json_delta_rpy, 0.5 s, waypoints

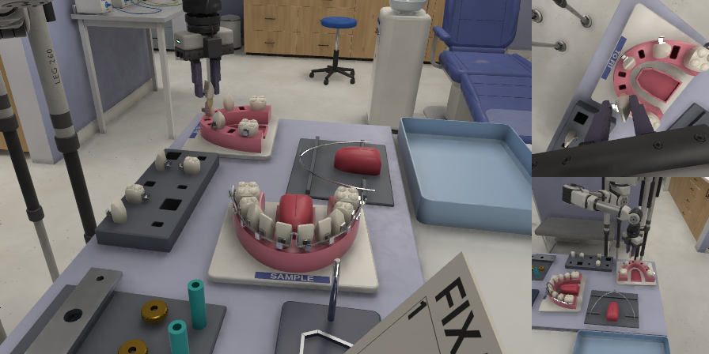R 555 224 125, 0 0 -100, 41 91 0, 28. Base. Camera 1114 -470 414, -44 75 -49, 86 51 1

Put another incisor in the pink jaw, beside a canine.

{"arm": {"position": {"x": -0.3, "y": -1.0, "z": -43.2}, "grip": 0.19}}
